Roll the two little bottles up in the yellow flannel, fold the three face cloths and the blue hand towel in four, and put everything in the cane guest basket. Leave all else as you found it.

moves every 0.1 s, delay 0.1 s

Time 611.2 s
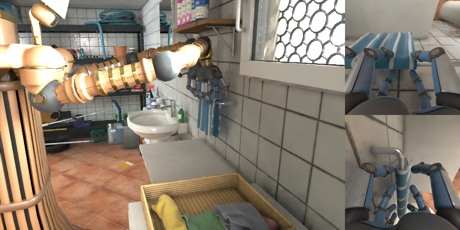C514 R555562571522597506415516550064t500459679i542500679m500542679r458500679e492512475 L544562611524597506416517551064t500542679i542500679m500458679r458500679e435513652

R500500500t500506500i495500500m500494500r505500500 Lt500495500i495500500m500506500r506500500
R500500500t500506500i495500500m500495500r505500500 Lt500495500i495500500m500505500r506500500
Rt500506500i495500500m500494500r505500500 L499499499t500495500i495500500m500506500r506500500
Rt500506500i495500500m500494500r505500500 Lt500495500i495500500m500506500r506500500
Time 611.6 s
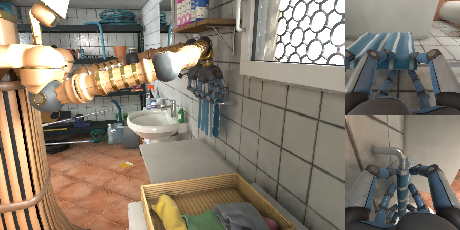C514 R555562571522597506415516550051t500466679i537500679m500536679r463500679e492512475 L544562611524597506416518551052t500536679i537500679m500464679r465500679e435513652

Rt500506500i495500500m500494500r505500500 Lt500495500i495500500m500506500r506500500
Rt500506500i495500500m500494500r505500500 Lt500495500i495500500m500506499r506500499
R498499500t500507499i495500500m500494500r505500500 Lt500495500i495500500m500506499r507500499
Rt500508499i495500500m500494500r505500500 Lt500495500i495500500m500506499r507501499
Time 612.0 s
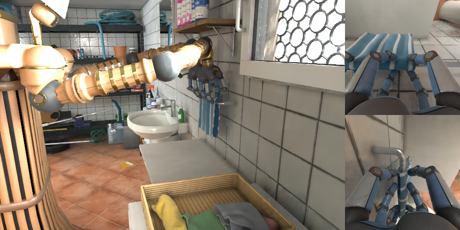C514 R555562571522597506415516550041t500471680i532500679m500531680r468500679e492512475 L545562611524597506416518551042t500530679i532500679m500469679r469499680e435513652

Rt500503499i494500500m500493499r506500500 Lt500495500i495500500m500506500
Rt500502498i494500499m500492498r506500499 Lt500495500i494500500m501506500r507501499
Ri493500499m500494498r507500499 Lt500494499i494500499m501507499r502501498
Ri493500499m500497499r508500499 Lt500498499i493500499m501503498r502501498
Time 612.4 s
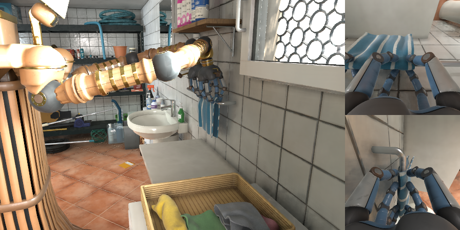C514 R555562571522597506415516550038t500471680i528500680m500527680r471499680e492512475 L544562611524597506416518551036t500527680i528500680m499471681r471498681e435513652

Ri493500499r503501499 Li493500499
Ri496499498m500496498r505501497 Li493500499
Rt500508497i491499496m500490496r511502495 Lt500496499i496499498m502506498r504502498
Rt500511495i486499493m500484493r517502493 Lt500493497i491499495m502512495r510502496
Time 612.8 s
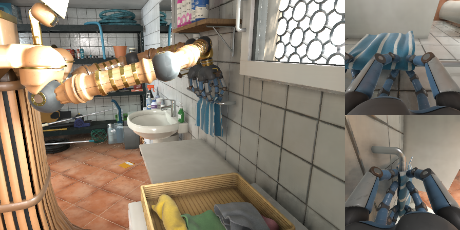C514 R555562571522597506415516550037t500471680i526501680m500527680r472498680e492512475 L544562611524597506416518551036t500526679i525502680m498471680r470498680e435513652

Rt500513494i483499491m499482491r519502491 Lt500489495i486498492m502517492r516502493
Ri485498492 Lt500489494i485498492m502519491r517502492
Lm503517492
Lr513503494
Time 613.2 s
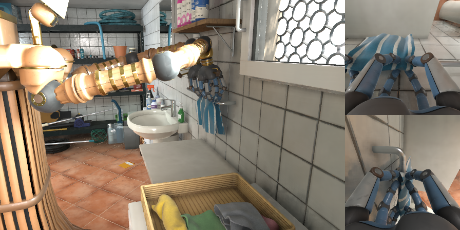C514 R555561571522597506415516550028t500475678i520503677m501522678r478497678e492512475 L544561611524597506416518551028t500522677i521502677m496475678r476496677e435513651

Ri489497495 Lr511504495
hold
hold
hold
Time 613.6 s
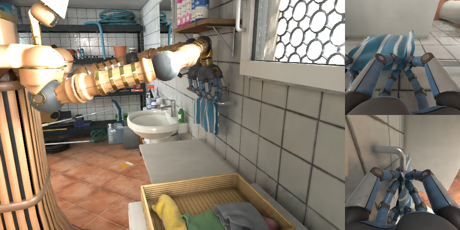C514 R555561571522597506415516550027t500476678i520503677m501522678r479497677e492512475 L544561611524597506416518551027t500522677i520502677m495475678r477496676e435513651

hold
R499503498t500509496i488497494m499486493r513503493 L499501501t500491496i487498493m505516492r512504494
Rt500510495i487497493m499485492r515503492 Li486498493m505517492r513504494
R499502498m499485492 L499501501t500491496
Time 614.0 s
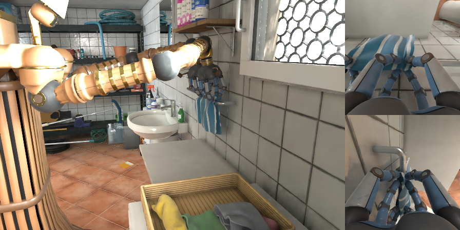C514 R555561571522597506415516550025t500477677i519503676m501521677r480497676e492512475 L544561611524597506416518551024t500520677i519503677m496476678r479495676e435513651

R499502498 L498501502
R499502498500501500500 L498502502500500499500t500493497m504516492
L498503502i489498494
R499502498500500499500 L498503502r508503496
